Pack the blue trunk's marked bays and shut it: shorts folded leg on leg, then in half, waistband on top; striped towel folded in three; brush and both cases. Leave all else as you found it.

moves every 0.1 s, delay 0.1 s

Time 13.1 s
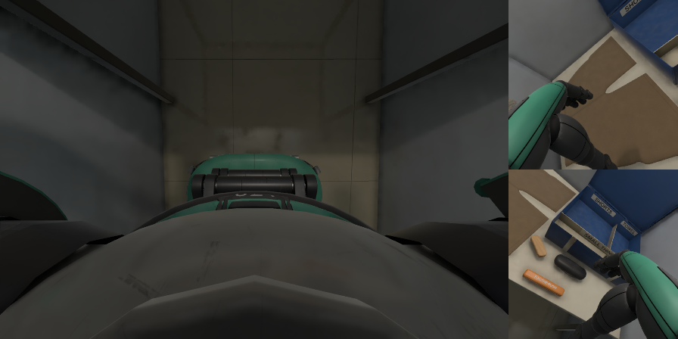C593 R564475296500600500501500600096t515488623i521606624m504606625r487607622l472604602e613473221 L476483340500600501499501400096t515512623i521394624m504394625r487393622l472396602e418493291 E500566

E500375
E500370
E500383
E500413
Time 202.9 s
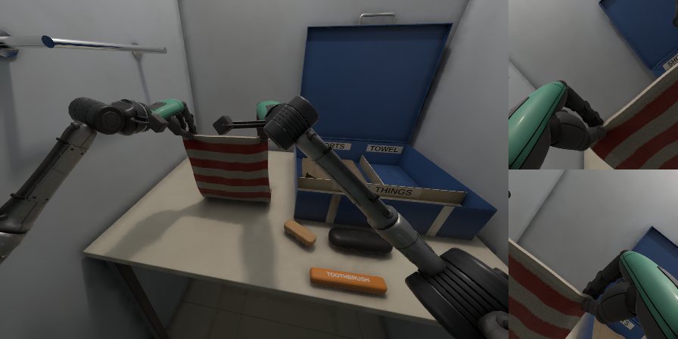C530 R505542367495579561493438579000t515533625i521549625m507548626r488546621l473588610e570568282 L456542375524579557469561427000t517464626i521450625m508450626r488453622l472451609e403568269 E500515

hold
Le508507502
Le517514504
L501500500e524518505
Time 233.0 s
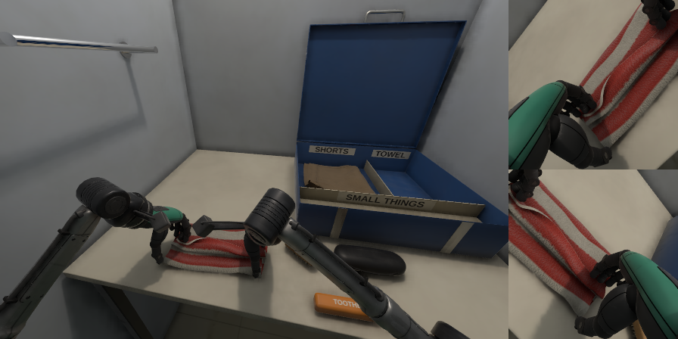C530 R499600318501599487489513599063t515508624i521585625m504586625r487586621l472588610e569589267 L449600326495599488460487409063t515492624i521415626m504414625r487414622l472412609e404591247 E500515

R498499491502500500500 L499499491
R498499491502500500500 L499499491502500500500
R499500491 L499499491
R499500490501500500500 L499499490501500499500
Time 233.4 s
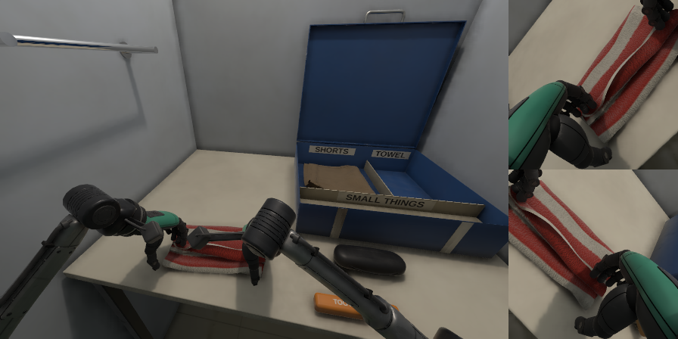C530 R498600314501600490489510599063t515508624i521585625m504586625r487586621l472588610e569590266 L449600322496600491460490409063t515492624i521415626m504414625r487414622l472412609e403591243 E500515

R499500490502500500500 L498499490501500499500
R498499490 L498499489502500499500
R498499491502500500500 L498500489
R498499491 L499500490502500499500
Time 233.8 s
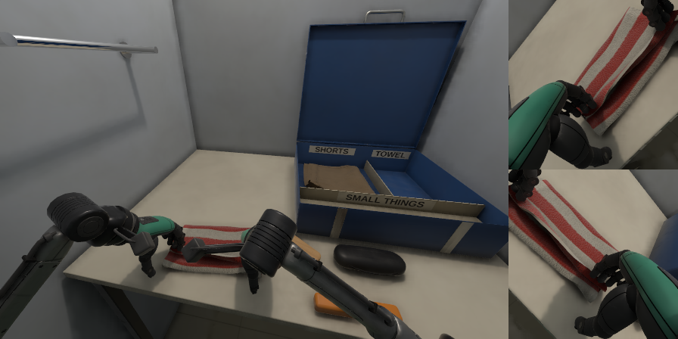C530 R498600311501600493489508599063t515508624i521585625m504586625r487586621l472588610e570592264 L448599318497600493460493409063t515492624i521415626m504414625r487414622l472412609e401592239 E500515

R499500491502500500500 L499499490
R499500490 L499499489501500500500
R499500490502500500500 L499499489501500500500
R499500491 L498499490502500499500
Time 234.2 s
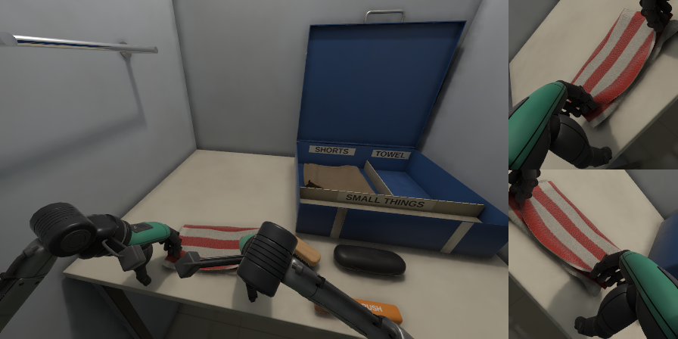C530 R497600307501600495489505599063t515508624i521585625m504586625r487586621l472588610e571593263 L447599314498600496460495409062t515492624i521415626m504414625r487414622l472412609e399593234 E500515

R499500495501500501500 L499500494
hold
R500500500500500500500
L500500500
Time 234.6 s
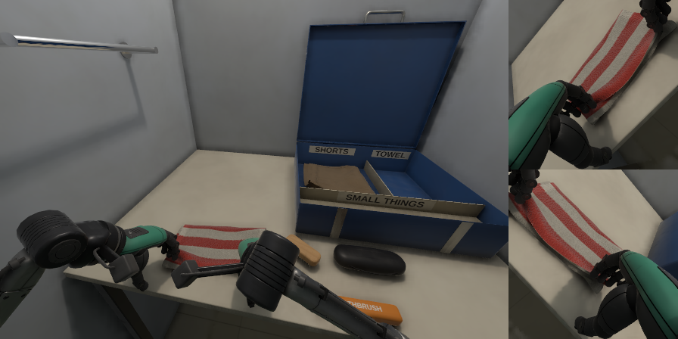C530 R497600305500600497489503599063t515508624i521585625m504586625r487586621l472588610e571593262 L447599312499600497460497409062t515492624i521415626m504414625r487414622l472412609e398593230 E500515

hold
R500499500t500499500i500502500m500502500r500502500l500501499 L500499499
R500495501500497500500t500495500i500505500m500505500r500505500l500505498 L499496500500501500500
R500492503501494500500 L499492501501502499500
R500490505501493500500 L498489501502502499500
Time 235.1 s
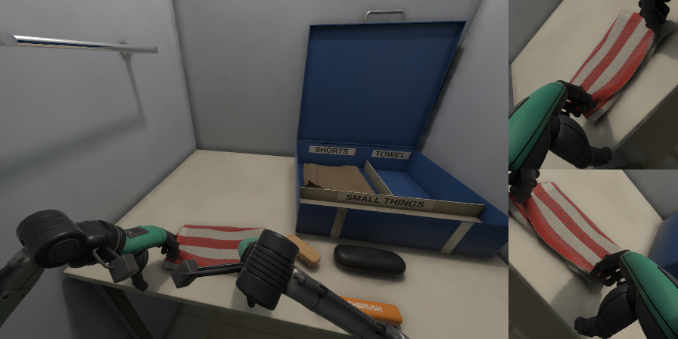C530 R497599305500600497488503599067t515506624i521588625m504588625r487588622l473588610e571593262 L447599312499600497459497409062t515492624i521415626m504414625r487414622l472412609e398593231 E500515

R500489505501493500500 L498488501503503499500
R499489505501493501500 L498488501503503499500
R499489504501493501500 L498489501502502499500
R500489505501493500500 L498489501502502499500
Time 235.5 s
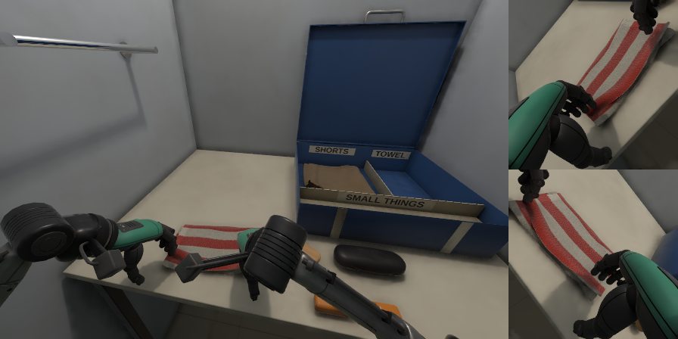C530 R497595307500600498478502598072t515503624i521590625m504590625r487591621l473590609e572591264 L446594313500600501456501410062t515492624i521415626m504414625r487414622l472412609e398592231 E500515

R500489505501493500500 L498489501502502499500
R500490505501493500500 L499489500502503499500
R500490504501492500500e505493505 L498489501502503499500
R499494506501489500500 L498491502502502499500
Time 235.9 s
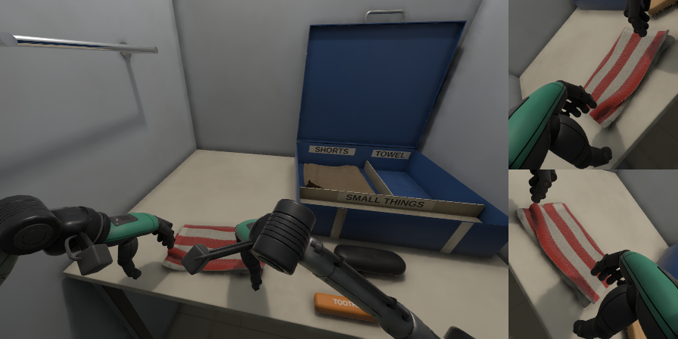C530 R497591309500600499468501595072t515503624i521590625m504591625r487591621l473590609e573589266 L445590313502600503453504412062t515492624i521415626m504414625r487414622l472412609e397591232 E500515

R499499509500485500500 L499493502501501499500
R498503510500483501500 L499494502501501499500
R498503510500483501500 L499494503501501499500
R498504509500483500500 L498494503501501499500
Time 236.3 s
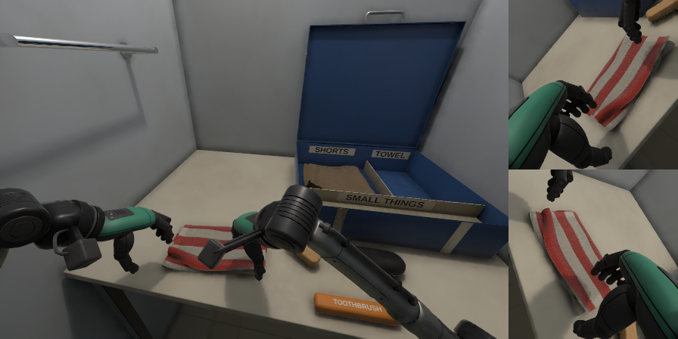C530 R496590313500600500450500587072t515503624i521590625m504591625r487591621l473590609e576587267 L445586314503600505451506413062t515492624i521415626m504414625r487414622l472412609e397591234 E500515

R498503510500483500500 L498493502501502499500
R498503510500483500500 L499493502
R499502510500483501500 L499494503501501500500
R499503510500483501500 L499494503501501500500
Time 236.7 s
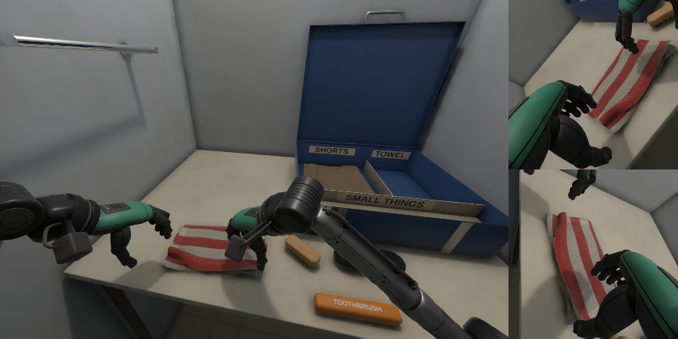C530 R495592317500600500430501572072t515503624i521590625m504591625r487591621l473590609e578586267 L444584315505600507449508414062t515492624i521415626m504414625r487414622l472412609e397590235 E500515

R498503510500483500500 L499494502502501499500
R498503509500483500500 L498494502502501499500
R498503509501482500500 L498494502501502499500
R498503509500482500500 L499493503
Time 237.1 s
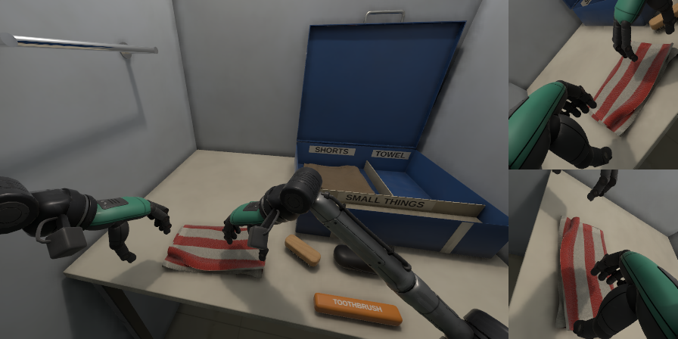C530 R494593321500600500415500552072t515503624i521590625m504591625r487591621l473590609e578584269 L444582316506599509448510415062t515492624i521415626m504414625r487414622l472412609e396590236 E500515

R498503510500483500500 L499494503501501499500
R498503510500483501500 L499494502502501499500
R498503510500483500500 L499494502
R498502510500483500500 L499493502501502500500
